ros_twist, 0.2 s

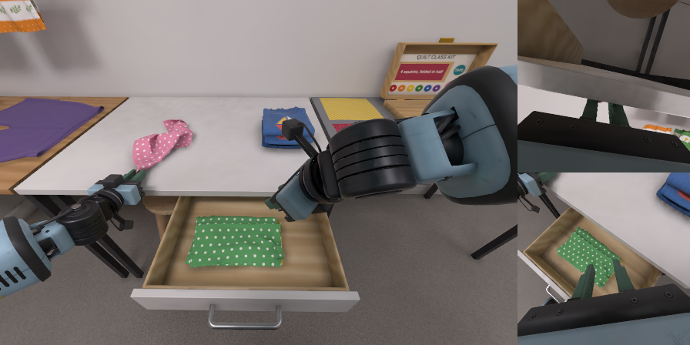R 494 -39 901, 47 38 -80, 74 -66 13, 33. L 677 370 794, 98 -1 -21, 1 100 1, 18. Base. Head 0 42. Camera 232 0 1200, 74 0 -67, 0 -100 0

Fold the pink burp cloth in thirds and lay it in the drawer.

right_twist: {linear: {x: 0.000, y: 0.000, z: 0.000}, angular: {x: 0.00, y: 0.00, z: 0.00}}
right_gripper: {position: 0.033}
left_twist: {linear: {x: 0.024, y: 0.000, z: 0.000}, angular: {x: 0.00, y: 0.00, z: 0.00}}
left_gripper: {position: 0.018}
cmd_vel: {linear: {x: 0.000, y: 0.000}, angular: {z: 0.00}}
head: {pan: 0.00, tilt: 0.00}
